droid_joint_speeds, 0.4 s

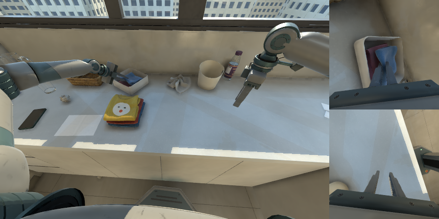R joints 97 54 -81 112 99 -102 -1, 547 -299 163, 0 0 -100, -87 50 0, 36. L joints 96 53 -112 79 105 -28 -100, 829 372 62, 63 -35 -69, 61 -33 72, 13. Torso joints 668. Base. Head 6 48. Camera 135 8 522, 67 7 -74, 10 -99 0

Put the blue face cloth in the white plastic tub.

[0.00, 0.00, 0.00, 0.00, 0.00, 0.00, 0.00, 0.72, 0.00, -0.02, 0.02, -0.03, 0.02, -0.02, -0.02, 0.78, 0.000, 0.000, 0.000, 0.000, 0.00, 0.00]
